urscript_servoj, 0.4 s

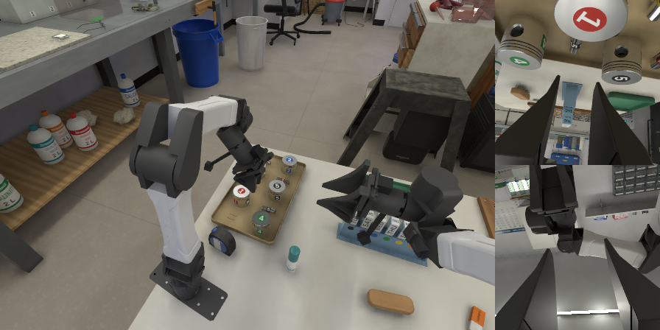R joints 37 10 124 -45 31 -2, 332 83 196, -10 99 1, -99 -10 -4, 51. L joints -10 6 106 70 53 -95, 357 281 95, 7 -60 -79, 99 10 1, 34. Camera -89 42 651, 63 37 -68, 51 -86 0
servoj([0.6375, 0.1782, 2.1610, -0.7857, 0.5343, -0.0277]) # right
rq_move(83) # right
servoj([-0.1678, 0.0995, 1.8564, 1.2274, 0.9181, -1.6522]) # left
rq_move(141) # left

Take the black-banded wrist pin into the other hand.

servoj([-0.0841, 0.1149, 2.0042, 1.0143, 0.9794, -1.5524]) # left
